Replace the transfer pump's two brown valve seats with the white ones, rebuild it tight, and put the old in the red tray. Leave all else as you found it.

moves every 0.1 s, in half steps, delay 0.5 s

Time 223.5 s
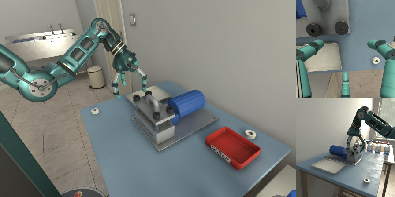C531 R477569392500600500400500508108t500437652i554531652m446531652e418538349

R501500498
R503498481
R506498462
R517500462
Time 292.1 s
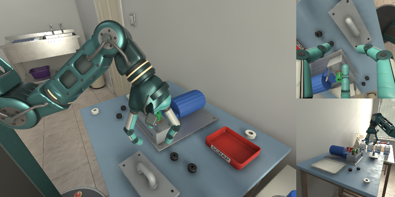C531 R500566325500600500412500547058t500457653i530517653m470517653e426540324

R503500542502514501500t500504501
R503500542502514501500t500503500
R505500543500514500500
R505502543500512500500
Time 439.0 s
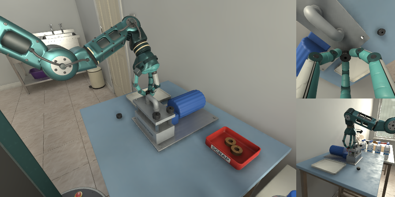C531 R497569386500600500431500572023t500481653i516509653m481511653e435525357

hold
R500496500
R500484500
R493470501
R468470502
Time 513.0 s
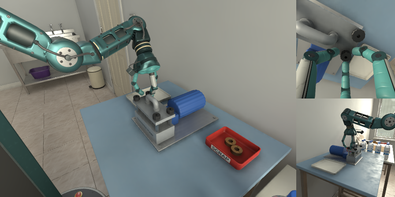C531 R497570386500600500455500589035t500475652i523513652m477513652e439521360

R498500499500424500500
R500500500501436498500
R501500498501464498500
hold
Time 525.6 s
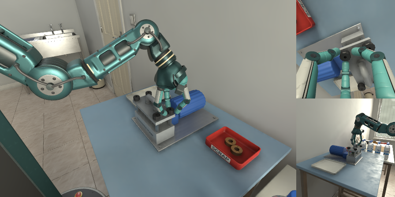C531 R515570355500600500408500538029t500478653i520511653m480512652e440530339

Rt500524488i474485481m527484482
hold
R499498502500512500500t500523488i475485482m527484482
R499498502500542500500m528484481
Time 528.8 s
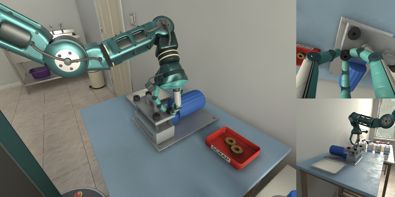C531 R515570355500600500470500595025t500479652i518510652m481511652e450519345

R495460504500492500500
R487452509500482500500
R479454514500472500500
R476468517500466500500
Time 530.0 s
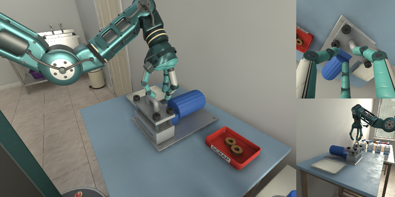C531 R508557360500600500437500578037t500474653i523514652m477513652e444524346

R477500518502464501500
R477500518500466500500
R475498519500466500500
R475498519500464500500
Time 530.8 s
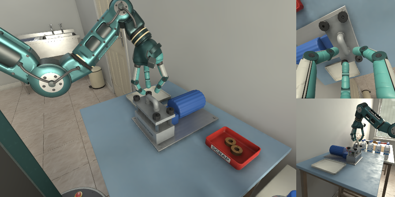C531 R498556369500600500406500534037t500474653i523514652m477513652e434532345

R476506517500464500500
R476512517500464500500
R477524518500466500500
R480542517500470500500
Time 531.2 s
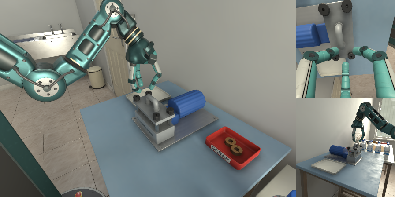C531 R493556373500600500400500508037t500474653i523514652m477513652e430534344

R484552514502476501500
R490548506502488501500
R497536501500496500500
R500516500
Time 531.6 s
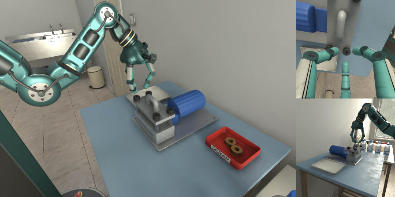C531 R488558377500600500402500480037t500474653i523514652m477513652e426537343

hold
hold
Rt500505500i496498500m503498501
hold
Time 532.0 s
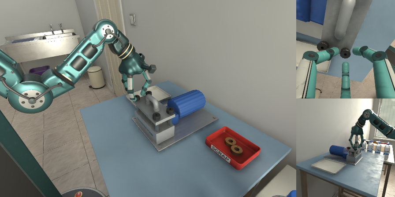C531 R485568379500600500406500466037t500474653i523514652m477513652e420540340

Rt500505500i496498500m504498500
Rt500505500i496497500m505497500
Rt500505500i496497500m505497500
Rt500501500i496497500m505497500
Ri495497500m505497500
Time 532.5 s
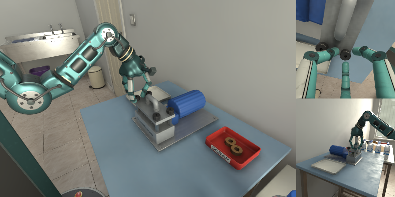C531 R485570379500600500406500466033t500476653i522513653m478513653e420540339

Rt500510496i489494495m511494495
R500502500t500522489i477487485m523487485
Rt500531481i467480472m533481472
R500500500500512500500t500530481i466480472m534480472
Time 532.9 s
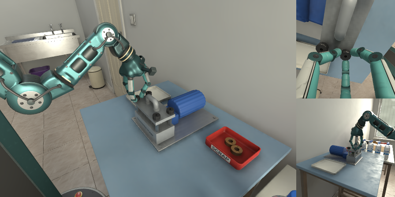C531 R485569379500600500406500466023t500480653i518510653m483510653e420540339

R500500500500542500500i467481473m533481473
R498500499500568500500t500529482
R498498499500578500500t500529483
R498498499500578500500
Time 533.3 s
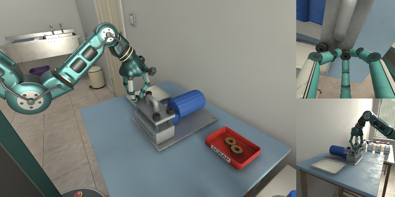C531 R485570379500600500406500466019t500482653i516509652m485509653e420540339

R498500499500578500500
R498498499499580502500
R498498499499580502500
R498500499500566500500
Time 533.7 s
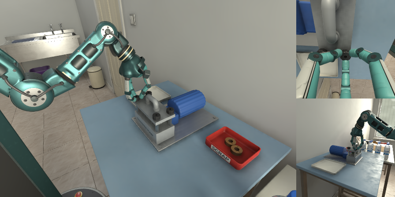C531 R485570379500600500400500501018t500482652i515509652m485509652e420540341

R498498499500536500500
hold
hold
Rt500526485i471483478m529483478
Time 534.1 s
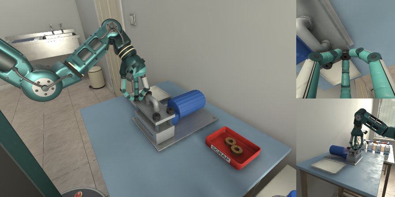C531 R485570379500600500418499557018t500482652i515509652m485509652e424536347

Rt500511495i487492493m513492493
Rt500499500i500500501m500500501
Rt500499500i501500500m499500500
Rt500499500i501501500m499501500
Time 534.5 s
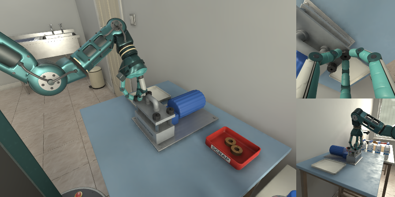C531 R485570379500600500433500574019t500482652i516509652m485509652e426534351

Rt500499499i502501499m499500499
Rt500496500i504502500m497502499
Rt500493499i506503500m494503499
Rt500495500m494503499
Rm496502500
Rm499501500
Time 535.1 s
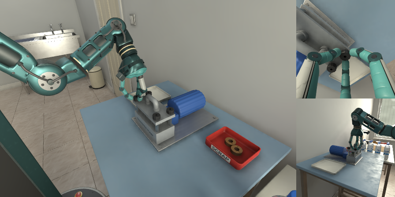C531 R485569379500600500433500574024t500479653i517510653m482510653e427533351

R500488500500498500500
R500476500500494500500
R500474500500484500500
R500482500500472500500
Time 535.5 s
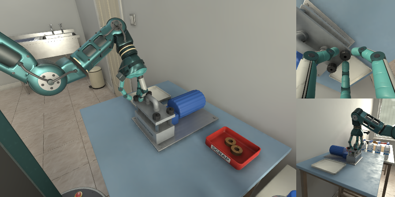C531 R485570379500600500433500574035t500473652i522513652m478513652e427533351

R500488500500466500500
R501490498500464500500
R501490498500464500500
R500490500500466500500
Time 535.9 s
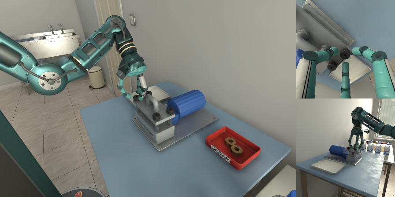C531 R485567379500600500432500573037t500473652i523513652m477514652e427533351

R500494500501466498500
R500500500501464498500
R498504499500464500500
R498508499500466500500
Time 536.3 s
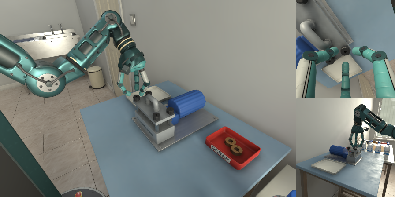C531 R485564379499600500416500554037t500473652i523513652m477514652e426534349

R501510498500466500500
R500510500500466500500
R500510500500464500500
R500510500500466500500
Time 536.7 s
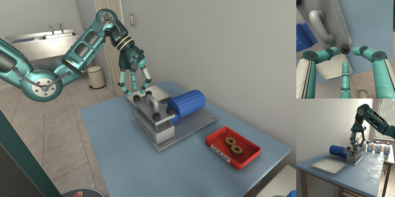C531 R485563379500600500405500530037t500473652i523513652m477514652e424536347

R500518500502476501500
R500528500502488501500
R501524498500496500500
hold
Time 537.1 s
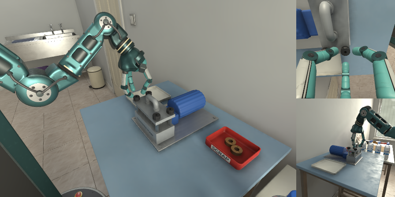C531 R485564379500600500400500504037t500473652i523513652m477514652e422538344

R500500500
hold
Rt500502500i499499500
Rt500505500i496498500m503498500
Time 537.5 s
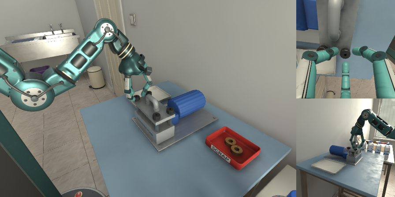C531 R485569379499600500401499485037t500473652i523513652m477514652e420540341

Rt500505500
Rt500505500i496498500m503498500
Rt500505500i496498500m504498500
Rt500505500i496498500
Rt500501500i496497500m504498500
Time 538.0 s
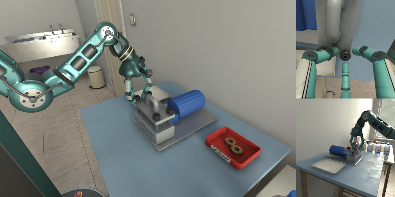C531 R485570379500600500401500485036t500474652i523513652m477513652e420540341

Rt500499500i495497500m504498501
Ri500500499m501499500
Rt500512495i489493493m510494494
Rt500523489i476486484m523487485
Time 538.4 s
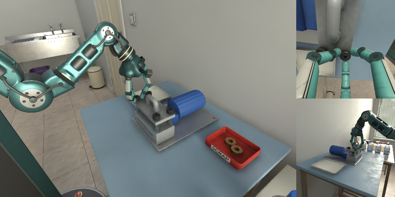C531 R485570379500600500401500485026t500480653i518510653m481511652e420540341

Rt500527485i471483479m528484480
Rt500523487i474484482m525485483
R500498500500518500500t500525486i471483479m528484480
R500498500500540500500t500527484i468481476m531482477
R500498500500552500500
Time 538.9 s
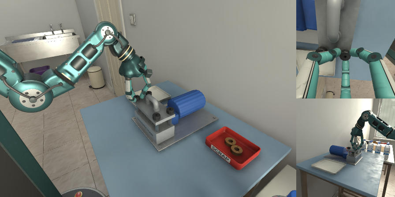C531 R485570379500600500401500485022t500480653i516509652m483510652e420540341

R500498500500554500500i469482476
R497498501500538500500t500528483i467481474m532481475
hold
Rm532481475
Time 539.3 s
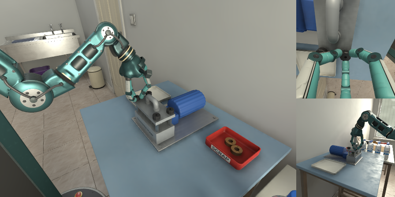C531 R485570379500600500400500491019t500482652i515509651m484509651e420540341

hold
Rt500524486i471483479m528483480
Rt500511495i487492493m513492493
Rt500499500i500500501m500500501
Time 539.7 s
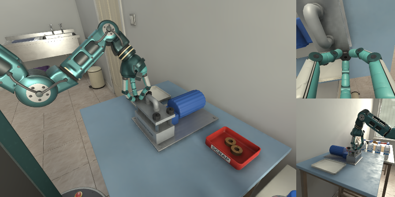C531 R485570379500600500403500524018t500483652i515508651m484509651e421538344

Rt500499500i501500500m499500500
R500500500t500499500i501501500m499501500
Rt500499499i501501499m498501499
Rt500496499i504502499m496502499
Rt500489499i510506499m490506500
Rt500488500i512507500m490506501
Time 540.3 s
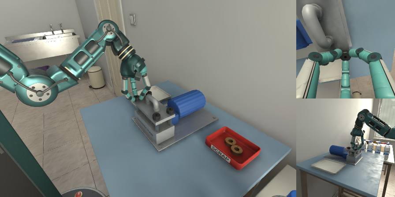C531 R485570379500600500403500525020t500481652i516509652m484509652e421538344

Rt500491501i509505501
hold
hold
R501500498
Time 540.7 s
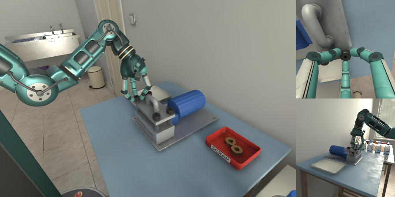C531 R485570379500600500403500526026t500478652i518510652m481511651e422538345

R499486497t500498500
R496466495
R481444488500498500500t500499500
R464432477500494500500t500501500
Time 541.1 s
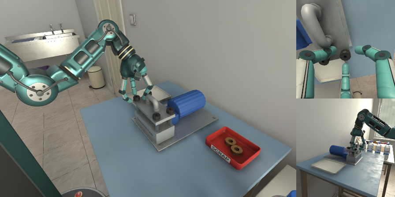C531 R485570379500600500403500526049t500467652i529517652m472516652e422538345

R451434468500492500500
R444442465500492500500
R457466474499494502500
R480490487
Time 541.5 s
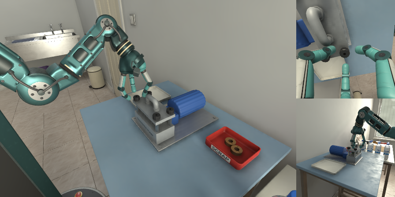C531 R484565378500600500403500526050t500466652i529517652m472516652e422538345

hold
hold
hold
hold
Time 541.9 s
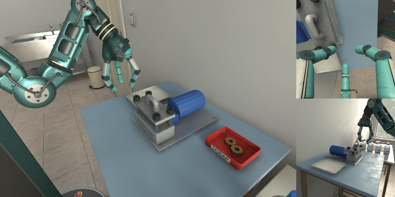C531 R474551372501600501402501521049t500467652i529517652m472516652e420539344

hold
hold
R500502500
hold
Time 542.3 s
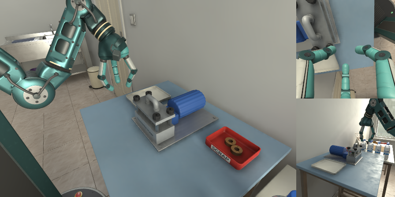C531 R472551371500600500402500520049t500467652i529517652m472516652e419539343

hold
hold
hold
hold
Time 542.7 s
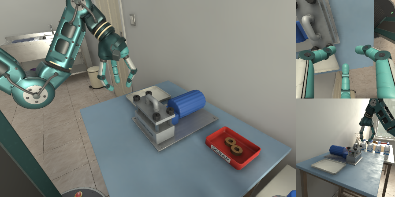C531 R472551371500600500402500520049t500467652i529517652m472516652e419539343

hold
hold
hold
hold
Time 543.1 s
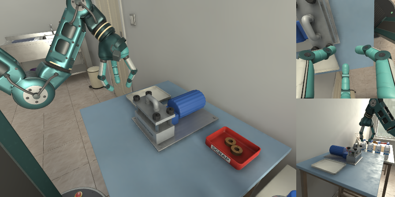C531 R472551371500600500402500520049t500467652i529517652m472516652e419539343

hold
hold
hold
hold
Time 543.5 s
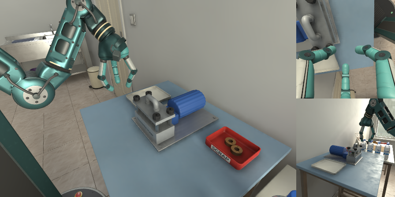C531 R472551371500600500402500520049t500467652i529517652m472516652e419539343

done
